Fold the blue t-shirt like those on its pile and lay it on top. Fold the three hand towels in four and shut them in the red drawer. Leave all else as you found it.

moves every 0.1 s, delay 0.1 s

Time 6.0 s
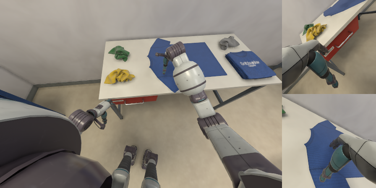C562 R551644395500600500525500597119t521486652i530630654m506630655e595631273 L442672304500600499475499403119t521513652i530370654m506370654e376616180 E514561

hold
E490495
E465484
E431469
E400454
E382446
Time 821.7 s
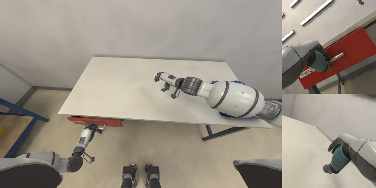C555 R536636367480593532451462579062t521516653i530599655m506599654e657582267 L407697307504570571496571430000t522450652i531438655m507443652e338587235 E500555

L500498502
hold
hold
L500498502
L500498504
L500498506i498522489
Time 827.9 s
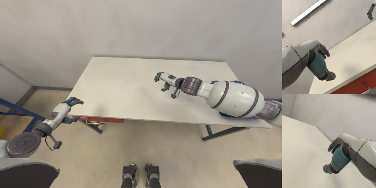C555 R536636367480593532451462579062t521516653i530599655m506599654e657582267 L403635316508586551488551415074t521489653i530395655m505395655e329523216 E500555

hold
hold
L500500500
hold
hold
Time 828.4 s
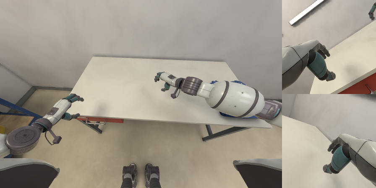C555 R536636367480593532451462579062t521516653i530599655m506599654e657582267 L403633319508586550488550414074t521489653i530395655m505395655e329523216 E500555

hold
hold
hold
hold
hold
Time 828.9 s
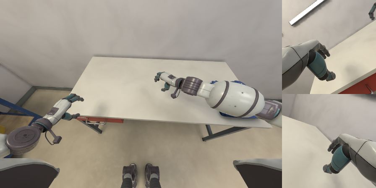C555 R536636367480593532451462579062t521516653i530599655m506599654e657582267 L403633319508586550488550415074t521489653i530395655m505395655e329523216 E500555

hold
hold
hold
hold
hold
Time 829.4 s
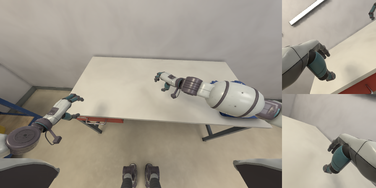C555 R536636367480593532451462579062t521516653i530599655m506599654e657582267 L403633319508586550488550415074t521489653i530395655m505395655e329523216 E500555

done
